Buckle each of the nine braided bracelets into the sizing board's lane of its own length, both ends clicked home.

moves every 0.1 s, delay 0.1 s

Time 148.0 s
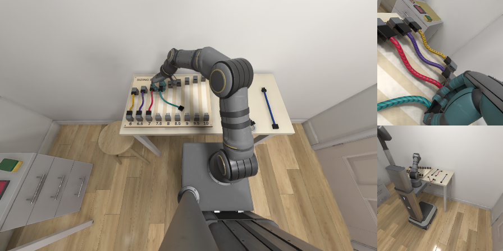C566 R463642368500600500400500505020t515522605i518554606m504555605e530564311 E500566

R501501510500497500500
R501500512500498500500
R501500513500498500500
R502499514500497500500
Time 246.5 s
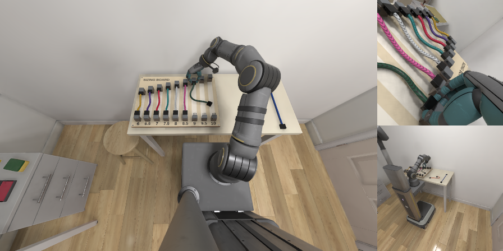C566 R510642385500600499400500497020t519523604i518555606m504556605e553572318 E500566

R500500498
R499500497
hold
R500500498
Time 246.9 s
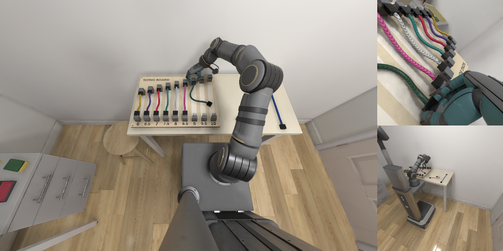C566 R510642384500600499400500498020t518523604i517555606m503555605e554570316 E500566

hold
R500500499t500526490
hold
Rt500520494i500486496m500494498
Rt500507499i500495499m500498500
Rt500499500i500501500m500501500
hold
Rt500499500i500502500m500502500
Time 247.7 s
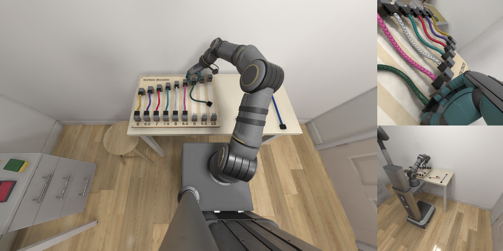C566 R510642383500600499400500498023t517520605i517556606m503556605e554570316 E500566

Rt500499500i500503500m500503500
Rt500497500i500504500m500504500
Rt500497499m500503500
R500499500t500499499m500503500
hold
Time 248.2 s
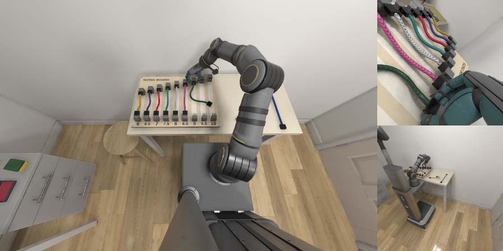C566 R510643383500600499400500498029t516518604i517560606m503558605e554570316 E500566

Rt499498500i500503499m500506500
R500496500500498500500t498497501i500503500m500508501
R500492500500495500500t497498501i501503500m501509501
R501488498500489500500m501507501
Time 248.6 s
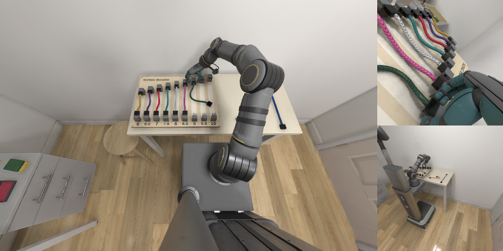C566 R510642383500600499400500497035t515515604i517563605m503563605e554569316 E500566

R504486495500484500500t498500500m500501500
R507486490500480500500m500497500
R509487486500477500500
R512489482500476500500
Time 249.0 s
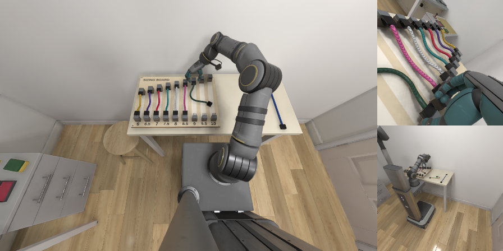C566 R511637381500600500402500478036t513515604i518564606m504565605e553570316 E500566

R514492478500476500500
R517494474500476500500
R518496470500475500500
R520498467499475500500
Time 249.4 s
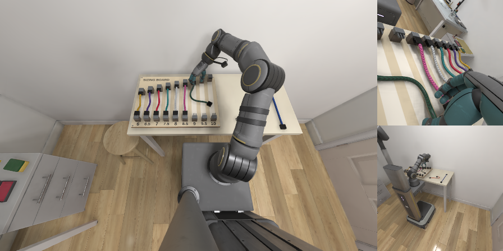C566 R515635375500600500411500455036t513515604i518564606m504564605e554569315 E500566

R521500466499476500500
R521501466499476500500
R520501467500476501500
R519502468500478500500
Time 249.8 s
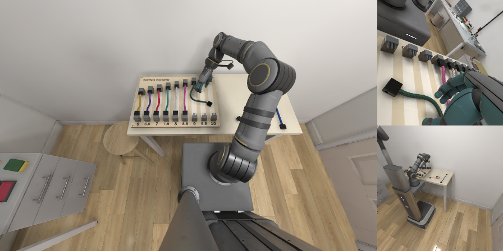C566 R523635362500600500430500429036t513515604i518564606m504564605e557565311 E500566

R517503470500480500500
R514503476499485500500
R511502483499490500500
R506501491
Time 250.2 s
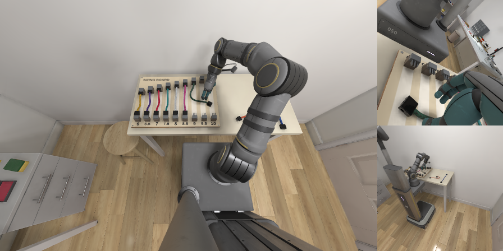C566 R528636353499600500446500416036t513515604i518564606m504564605e558561306 E500566

R503500496
hold
hold
R502506499
R504513498
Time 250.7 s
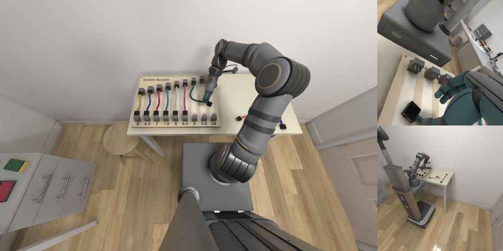C566 R529636351499600499450499414036t513515604i518564606m504564605e558560305 E500566

R506525496501500499500
R508532496
R506531497
R504523498
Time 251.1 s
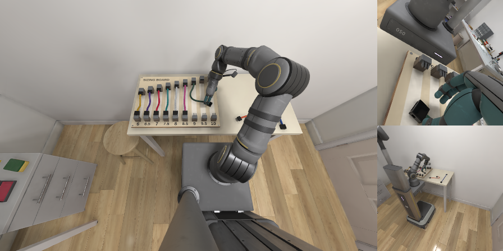C566 R531641350500600500450500414036t513515604i518564606m504564605e559561306 E500566

R502513499
hold
hold
Rt500502500i500497500m500497500
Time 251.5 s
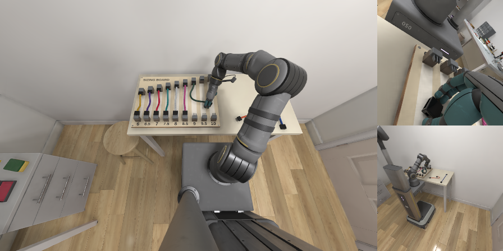C566 R532649349500600500450500414036t513515604i518564605m504564605e560563308 E500566

Rt500505500i500494500m500495500
hold
Rt500504500i500494500m500495500
Rt500504500i500494500m500495500
